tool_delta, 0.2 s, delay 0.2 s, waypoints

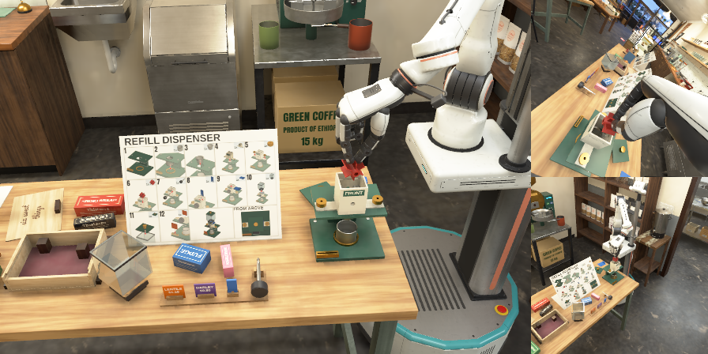R 190 661 940, -10 99 0, -99 -10 -5, 0, tips 21 54 176, 24 72 177, 9 64 89, -14 61 79, -31 59 72. Base. Camera 940, -2 61 80, 100 3 0

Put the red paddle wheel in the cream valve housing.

R500499506500501504500t502512496i502488496m500500500r500500499l500500500 B500500500
